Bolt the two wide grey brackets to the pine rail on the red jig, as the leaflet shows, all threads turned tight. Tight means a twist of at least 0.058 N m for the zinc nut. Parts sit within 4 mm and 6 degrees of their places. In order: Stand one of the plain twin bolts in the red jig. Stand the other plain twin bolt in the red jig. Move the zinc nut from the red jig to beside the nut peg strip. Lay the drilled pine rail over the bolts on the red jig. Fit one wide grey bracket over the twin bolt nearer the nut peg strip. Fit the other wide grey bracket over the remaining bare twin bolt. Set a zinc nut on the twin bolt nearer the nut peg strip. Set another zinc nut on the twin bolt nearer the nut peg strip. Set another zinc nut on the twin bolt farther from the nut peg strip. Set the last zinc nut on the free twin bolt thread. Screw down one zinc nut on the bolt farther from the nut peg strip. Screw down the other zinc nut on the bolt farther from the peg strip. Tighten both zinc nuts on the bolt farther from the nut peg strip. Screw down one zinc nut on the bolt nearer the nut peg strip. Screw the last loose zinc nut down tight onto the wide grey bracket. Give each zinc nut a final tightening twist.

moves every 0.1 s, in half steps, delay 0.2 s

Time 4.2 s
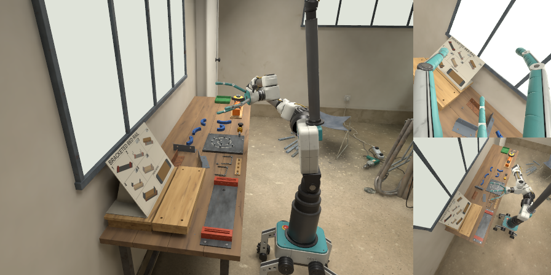C526 R517616601404507475474496597175t500404700i583548700m417548700e580626706

R503498497
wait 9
Rt500506500i495497500m505497500
Rt500512500i490494500m510494500
Rt500512500i490494500m510494500
Rt500511500i491495500m509495500
Rt500511500i490495500m510495500
Rt500511500i490495500m510495500
Rt500511500i491495500m509495500
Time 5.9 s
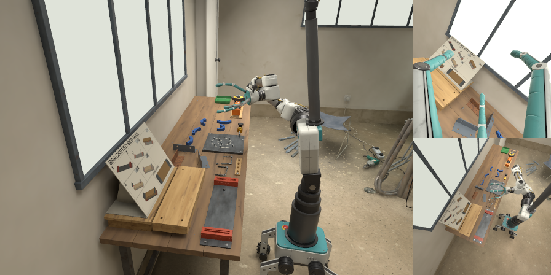C526 R517616601404507475474496597152t500418700i572541700m428541700e580626706

Rt500511500i491494500m509494500
Rt500511500i491494500m509494500
Rt500511500i490494500m510494500
Rt500511500i490494500m510494500
Rt500511500i490494500m510494500
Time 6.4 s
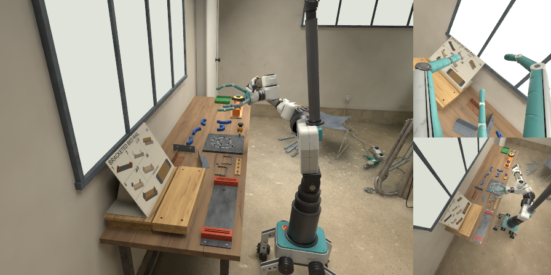C526 R517616601404507475474496597116t500436700i557533700m443533700e580626706

Rt500511500i490494500m510494500
Rt500512498i490494500m510494500
Rt500512488i490494491m510494491
Rt500512478i489494481m511494481
Rt500512471i490494471m510494471
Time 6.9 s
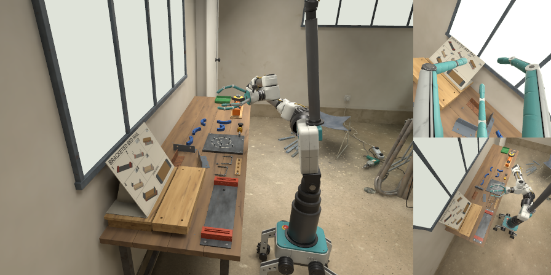C526 R517616601404507475474496597077t500456698i540523700m460523700e580626706

Rt500511480i491495477m509495477
Rt500511490i492495487m508495487
Rt500510498i491495496m509495496
Rt500506500i495497499m505497499
Rt500505500i495497500m505497500
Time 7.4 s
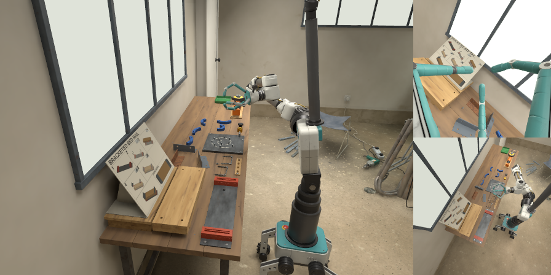C526 R517616601404507475474496597041t500474668i524513669m476514669e580626706

Rt500502499i497499499m503499499
Rt500507496i491495496m509495496
Rt500502499i498499499m502499499
Rt500505498i494497497m506497497
Rt500497502i503502502m497502502
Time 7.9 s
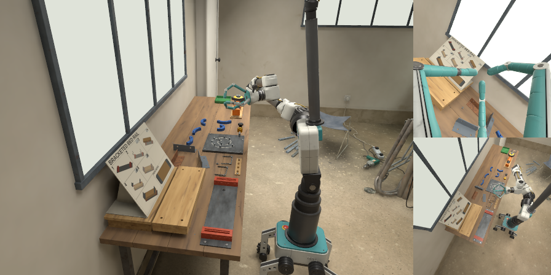C526 R517616601404507475474496597017t500485665i513508666m487508666e580626706

Rt500497502
hold
hold
hold
hold
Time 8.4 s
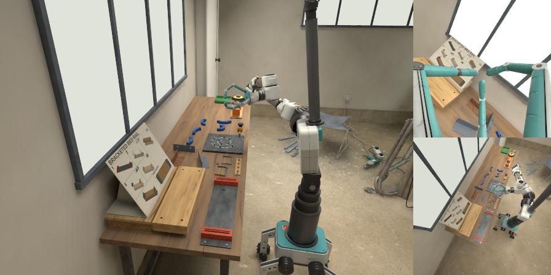C526 R517616601404507475474496597022t500483668i515509667m485509667e580626706

hold
R504496494
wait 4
B499503500
B496511501
B491523502
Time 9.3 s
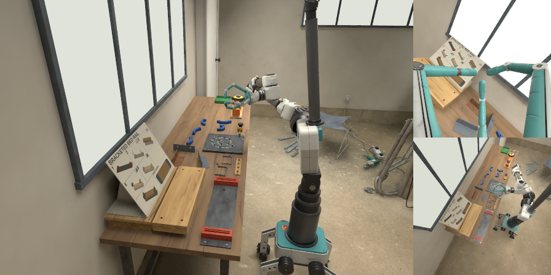C526 R517616601404507475474496597022t500483668i515509667m485509667e580626705

B485535503
B481546503
B478554504
R500498489 B477558504
B476559505
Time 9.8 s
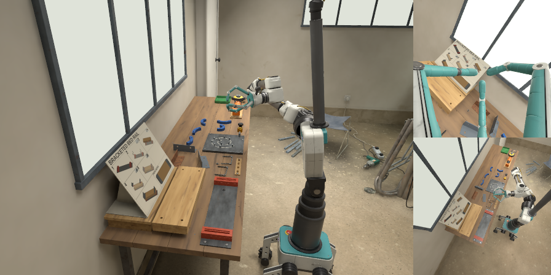C526 R520616582404507474473496596022t500483668i515509667m485509667e580625681

B476557505
B477554504
B480548504
B483541503
B487531502
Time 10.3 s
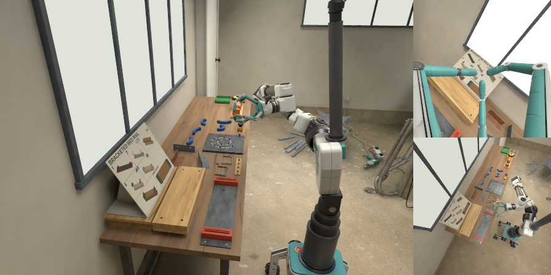C526 R525616549404507472472495596022t500483668i515509667m485509667e585625656

B492519501
hold
hold
hold
hold
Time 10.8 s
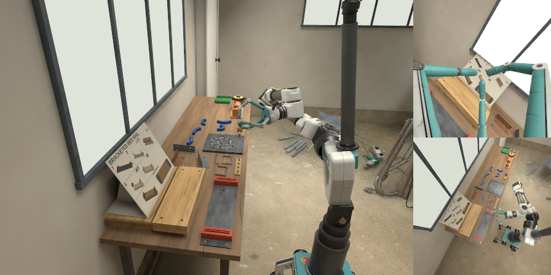C526 R529616532404507472472495596022t500483668i515509667m485509667e589626642

hold
hold
hold
hold
hold
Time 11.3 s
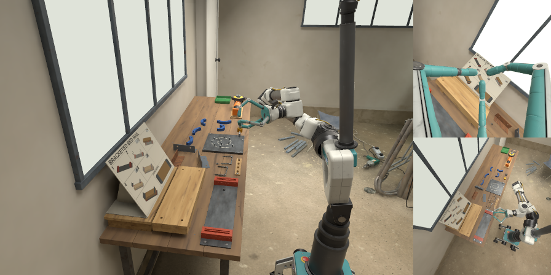C526 R529616535404507472471496596022t500483668i515509667m485509667e588626641

hold
R498520512493502488500
R494542526485502474500
R490564543475506460500
R486574551470508454500
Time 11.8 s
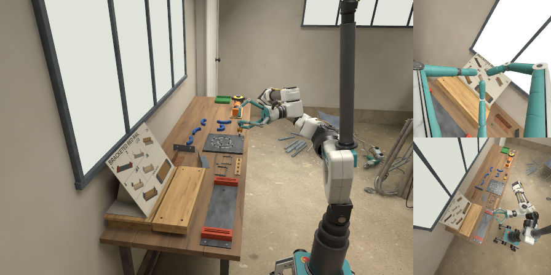C526 R528617535404508472472497596022t500483668i515509667m485509667e588626641

R485580554469512452500
R485584554471514449500
R484584556472516449500
R483584554473518450500e538544530
R483584554473522450500e535540527
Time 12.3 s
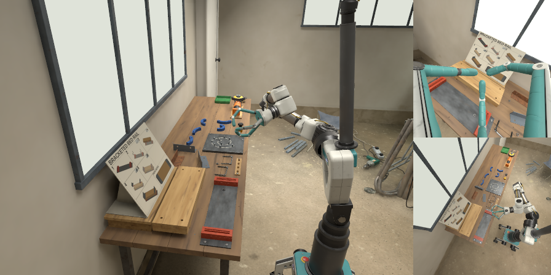C526 R525637547411537474484528595022t500483668i515509667m485509667e595639650

R483584554474524452500e529538518
R483586554476526452500e522536512
R482588555478528451500e517534510
R481586553480530452500
R481588553483532453500
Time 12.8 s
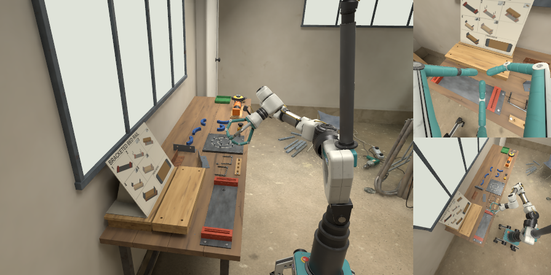C526 R522656559424561478510546588022t500483668i515509667m485509667e600646653

R481588553485534454500
R481588553485536454500
R481588553488538455500
R481590553491540456500
R481590553493540457500
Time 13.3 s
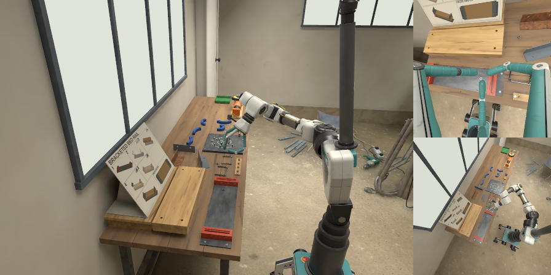C526 R519679573448584484551546573022t500483668i515509667m485509667e599653653

R480592551496540458500
R478592552499542460500
R480594551501542461500
R479594550502540462500
R482590546503538466500
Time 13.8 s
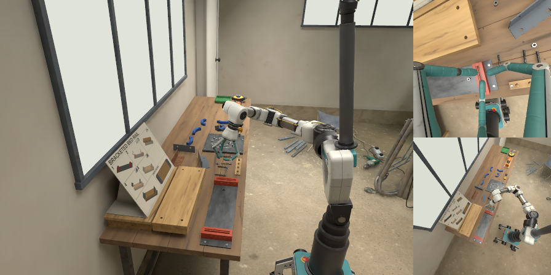C526 R516700586474596492583527550022t500483668i515509667m485509667e594659650

R486580538504532472500
R490564528505524481500
R495540515504514490500
hold
R502502499502502499500
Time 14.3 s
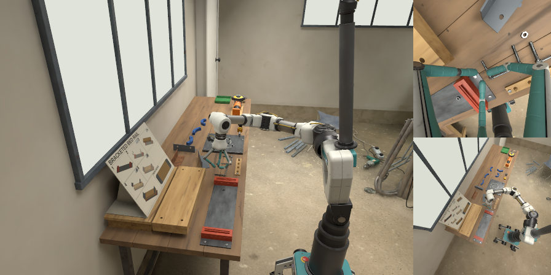C526 R514719596495600498596505528022t500483668i515509667m485509667e589664646

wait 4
R501496497
hold
hold
R500518496500498500500
R500538496e505512502
R502554495
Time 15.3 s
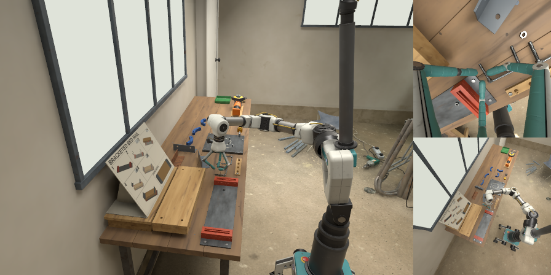C526 R513720596496600499596504526022t500483668i515509667m485509667e589664645

R501550497500498500500
R503540497
R503528497
R501516497
hold
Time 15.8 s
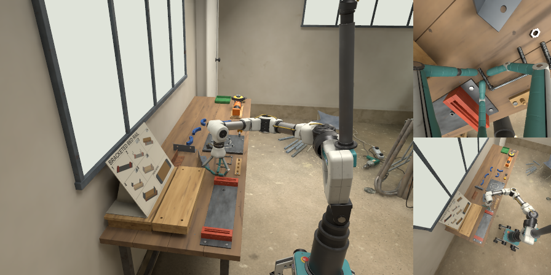C526 R513731596496600499596504528022t500483668i515509667m485509667e590668645

hold
Rt500502501i498499501m502499501
Rt500504501i496497501m504498501
hold
Rt500504500i496497500m504497500
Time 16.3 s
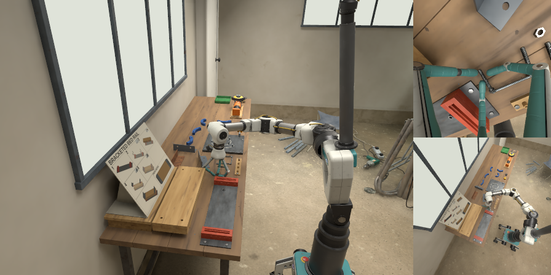C526 R513731595496600499596504528018t500485667i513508667m486508667e590668645

Rt500504500i496498500m504497500
Rt500504500i500500501
Rt500499501m504498501
Rm504498501
Rm504498501
Rm505498501
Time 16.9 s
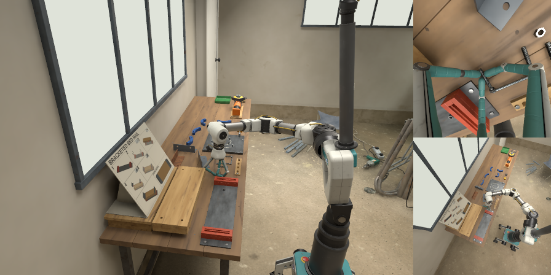C526 R513731595496600499596504528008t500489667i511506667m492503667e590668645

Rm505498500
Ri499501500m502500500
Rt500506497i492496496m507497496
Rt500512493i485492491m514494491
Rt500516489i479489486m519491486
Rt500513491i481490488
Rt500513492i480489488m519492488
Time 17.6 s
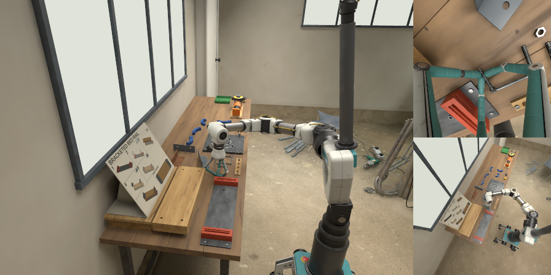C526 R513732595496600499596504528002t500493664i510505665m496500665e590668645

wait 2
R502470499
R502436499
R501396497
R503378492498498501500
R504376472494490502500
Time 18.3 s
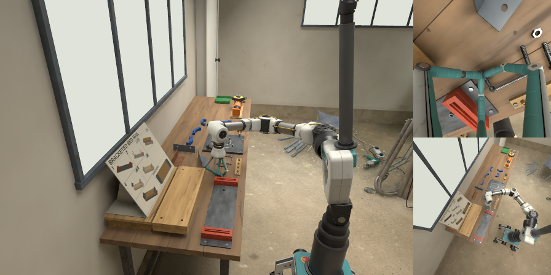C526 R513726596496600499596504528001t500494664i510505665m496500665e589665646

R504388453489482505500
R507410428483472507500
R507432413480468508500
R506452400476462510500
R506466394475460512500
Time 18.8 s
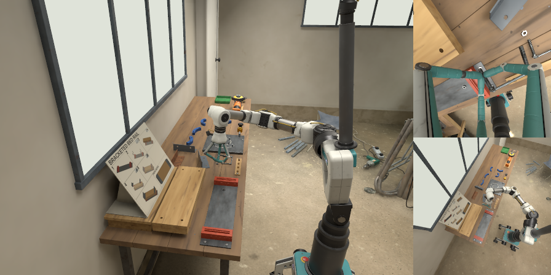C526 R514703587494599491592509538001t500494664i510505665m496500665e586658644

R508476393476460514500
R509482390475460517500
R507486391475460519500
R509488390474460521500
R507490391475462523500
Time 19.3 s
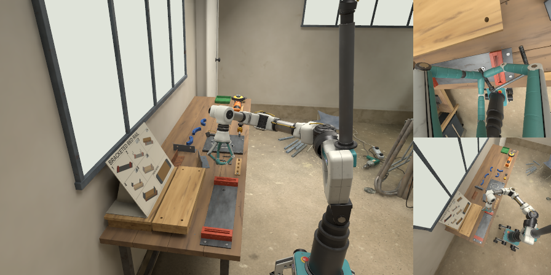C526 R515696563489595470575527560001t500494664i510505665m496500665e582662640

R509488390476464525500
R509490390476464525500
R507490391476464527500
R507490391477466529500
R507490391478466531500
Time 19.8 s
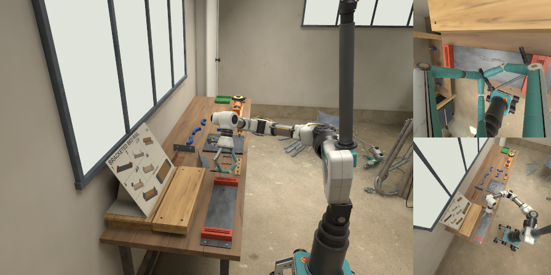C526 R516694537485585450549551571001t500494664i509505665m496500665e578670634

R509490390477468533500
R509492390478468535500e490544470
R507494391478470535500
R508492388478472537500
R508494388478474537500
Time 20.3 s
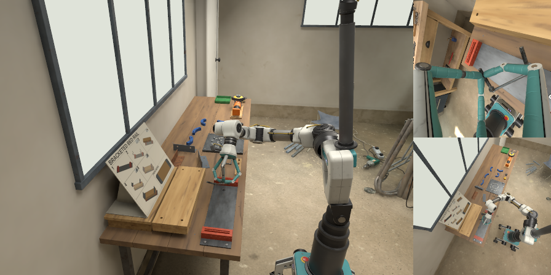C526 R517691513481571432516570569001t500494664i509505665m496500665e575679627

R508494389479476539500
R508498389480476541500
R506506389480478541500
R506518389481480543500
R506530394480482541500
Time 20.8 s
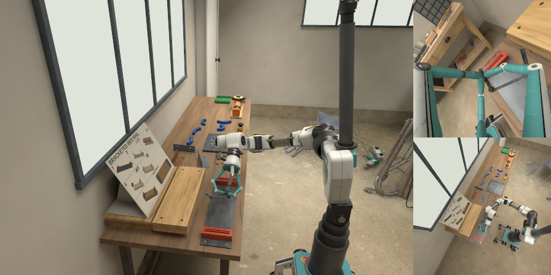C526 R519689488478553418481580557001t500494664i509505665m496500665e572690616

R506550404483486537500
R507568422485488532500
R505572448489494522500
R503564471495496513500
R502540488
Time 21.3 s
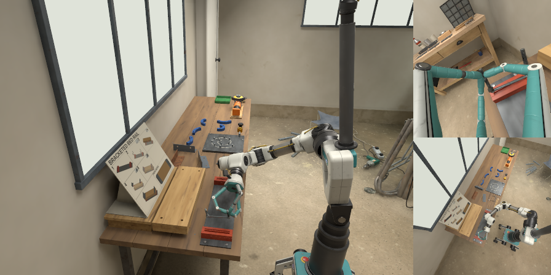C526 R519698466477536410453577543001t500494664i509505665m496500665e576706604

R502520495
hold
hold
hold
hold
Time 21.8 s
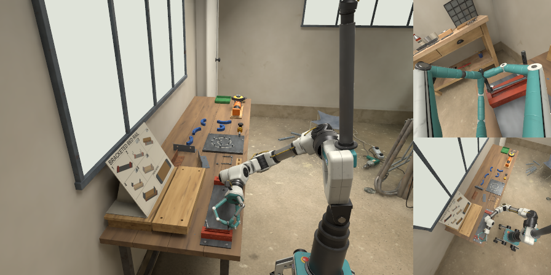C526 R520705464476533409450576541001t500494664i509506665m495500665e578710603

hold
R500500500499498498500i482488488
R499504503499496498500
R498508501500496494500
R497510499500498494500
R499510498
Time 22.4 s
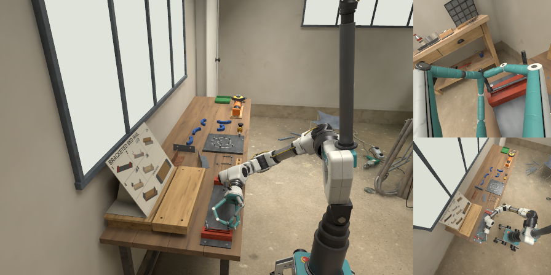C526 R519706465478533408450577540001t500494664i509505665m495500665e578710603

R501510497
R499508498
R497504499501500502500
R497504499502500504500
R499504498502500506500
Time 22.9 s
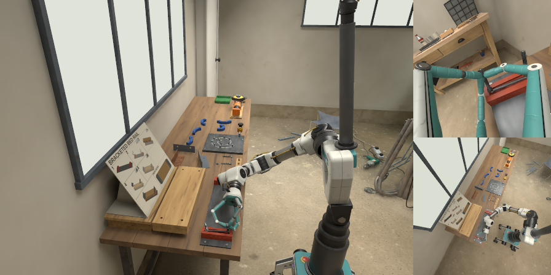C526 R519708465479533408452578539001t500494664i509505665m495500665e579711603

R501508497501500508500
R506510498502500510500
R506512500502500510500m519493488
R506510504
R506508508502500504500
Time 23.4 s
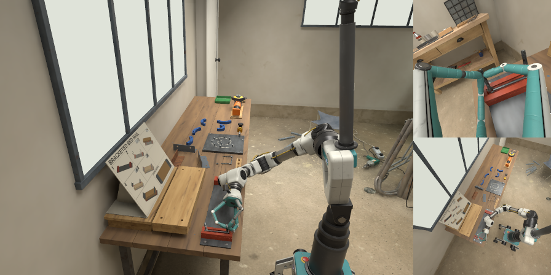C526 R519710465478533408448576540001t500493664i509505665m496499665e580712603

R504506516m519494488
R504504520
R503502523
R502502514
R500500504i482488488
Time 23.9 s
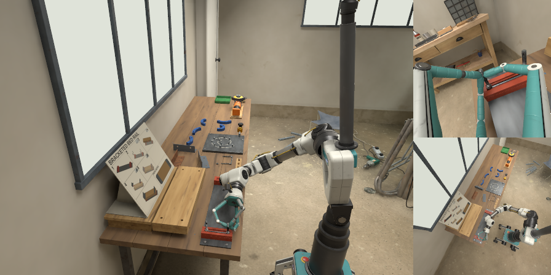C526 R520710468477533408446574540001t500493664i509505666m496499665e582712606

hold
R499500498
hold
Ri482487488m519495489
hold
R501498497
Ri482487487
hold
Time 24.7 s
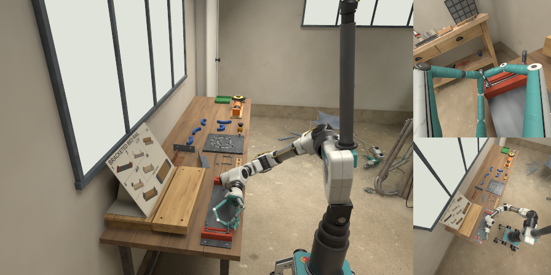C526 R520710468477533408446574540001t500493664i509505666m496499665e582712606

Rm520496488
hold
Ri482486487
hold
Rt500512491m519497489
Rt500511492i483487488m517496490
Rt500504496i491493495m508500496
Rt500498499i499500500m499502501
Rt500497499i501500500m498503501
Rt500497499i501501500m497504501
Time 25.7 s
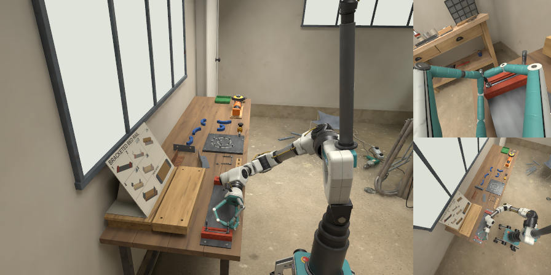C526 R520710468477533408446574540003t500491664i509506666m495498665e582712606

Rt500497500i502501500
Rt500497500i503501500m497504500
Rt500497502i504502501m492508501
Rt500497503i503501501m492509502
R502494504i500500501m493509502
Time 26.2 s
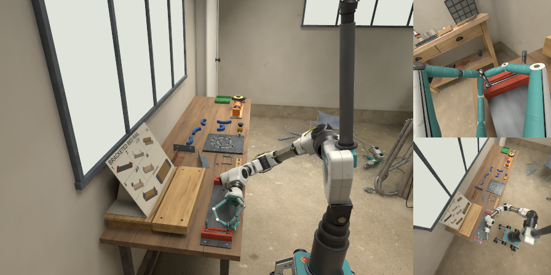C526 R520710468477533409446574540012t500487664i513508666m490502666e582712606

R502488516m496507502
R504478526m498506501
R507472534t500500501m501501501
R509474527m503497500
hold
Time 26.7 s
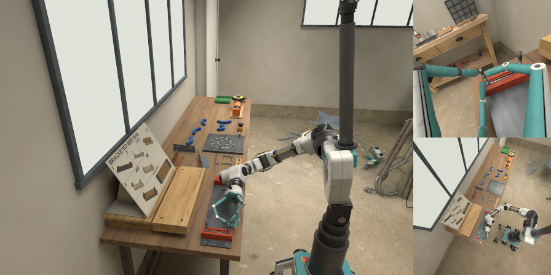C526 R520708472477533409446574540021t500484667i513508667m483512668e582711608

R503492503m502497499
hold
hold
hold
hold
hold
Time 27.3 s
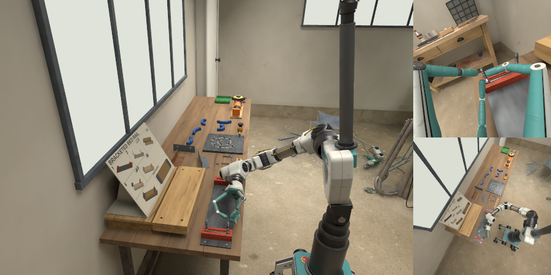C526 R521705475477533408446574540018t500484667i513508667m486508667e583710611

R502500499
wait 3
R503472503t500498500i502501500m499501500
R504446509
R505418522506504498500
R506412536511510495500
R507426560519520494500
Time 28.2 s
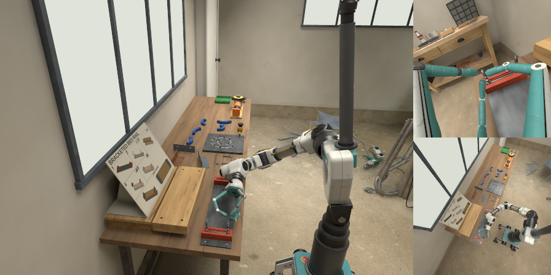C526 R521700476477533409446574540021t500483668i514508667m485509667e581706613

R509450579525526492500
R509472591529532490500
R511486595529534492500
R511496595527536493500
R511500595526538496500
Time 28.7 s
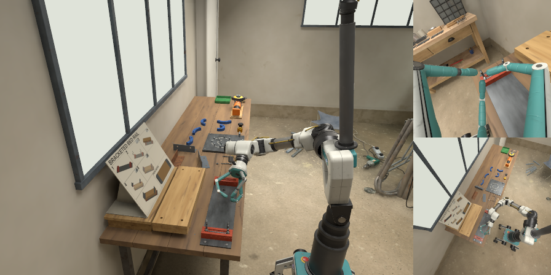C526 R521689492464548420459569560021t500482668i515509667m485509667e578689626

R508504594524538496500
R510506593523538499500
R508508594522538500500
R509510596519540499500
R508510598516540498500
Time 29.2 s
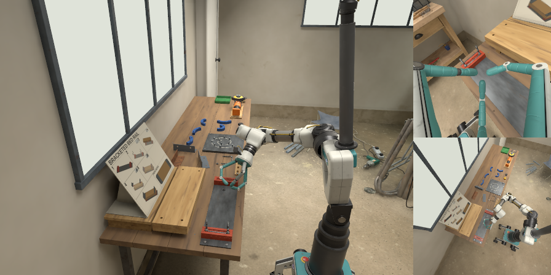C526 R522691513447561441478558579021t500482668i515509667m485509667e582680635

R507512601514538497500
R507512605510538494500
R507512607507538491500
R505512608505536487500
R504512611503536486500
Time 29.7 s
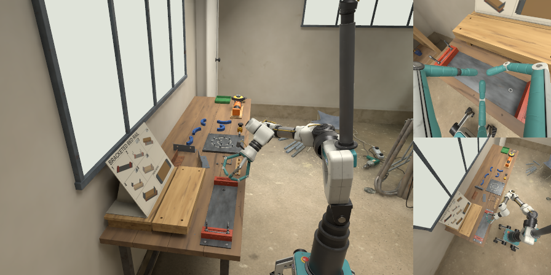C526 R522694540434568467507548587021t500482668i515509667m485509667e591674645

R503512611501534482500
R503512613498534479500
R503510613496534476500
R501510612495534472500e558476535
R500510610493532468500
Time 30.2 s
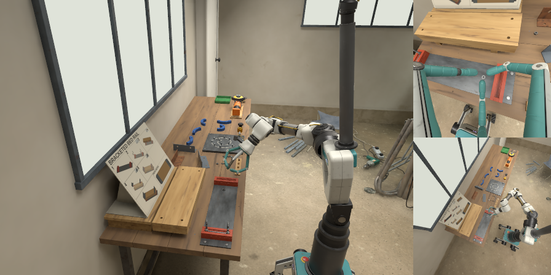C526 R523698566437576485535545582021t500482668i515509667m485509667e604671654

R498508611492532464500
R499510608491530463500
R497510609491532463500
R497514607493532462500
R497518607493532462500
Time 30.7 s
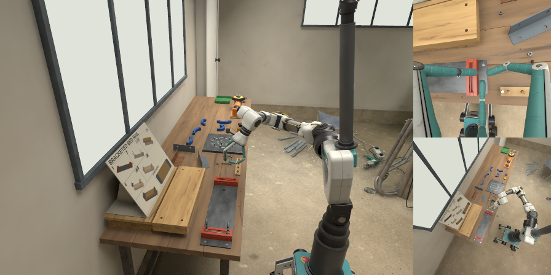C526 R523701589453588493561538569021t500482668i515509667m485509667e611667658

R498524605495532461500
R498532605497532462500
R498544596500532463500
R498556585502528469500
R500562563503520477500
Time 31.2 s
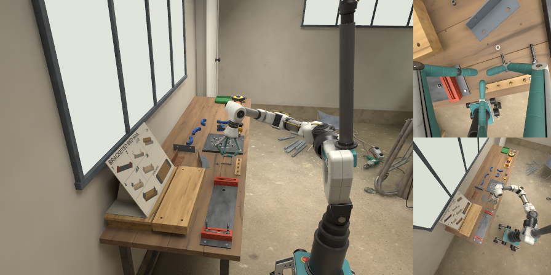C526 R524708615482598496586517547021t500482668i515509667m485509667e610666657

R501558539503512486500
R501538517
R502518504
hold
hold
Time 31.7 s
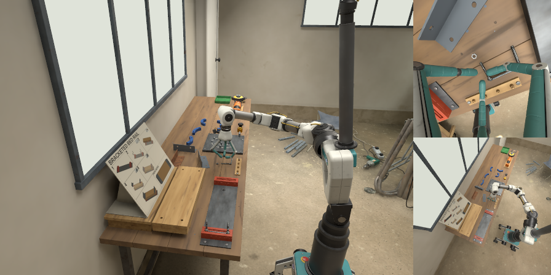C526 R525719627496600498593504537021t500482668i515509667m485509667e609668657

hold
R499518498500502500500
R499540498
R501554497502504499500
R501550497
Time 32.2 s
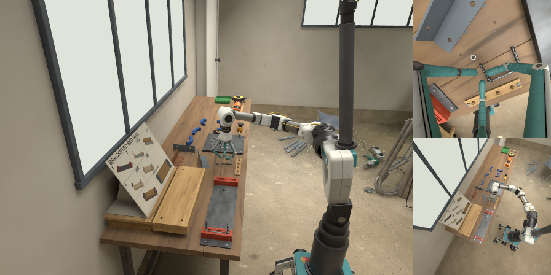C526 R525721627496600498593504536021t500482668i515509667m485509667e609669657

R501538497
R501528497
R502516499
hold
hold
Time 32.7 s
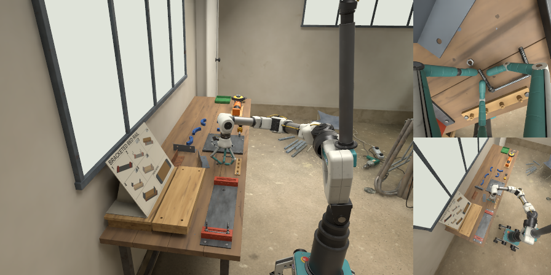C526 R524731627496600499594504535021t500482668i515509667m485509667e610672656

Rt500502501i498499501m502499501
Rt500504501i496498501m504498501
hold
Rt500505500i496498500m504497500
Rt500505500i496497500m504497500
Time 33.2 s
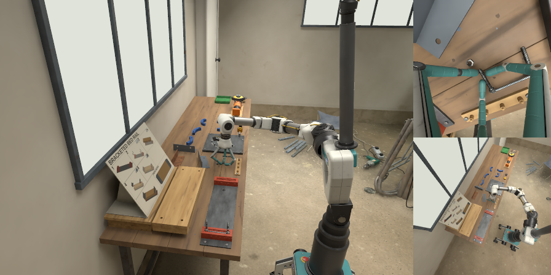C526 R524731627496600499594504535014t500486667i512507667m488507667e610672656

Ri500500501m504497500
Rt500499501m504498501
Ri501501500m505498500
hold
Rm505498500
R501504497m501501500
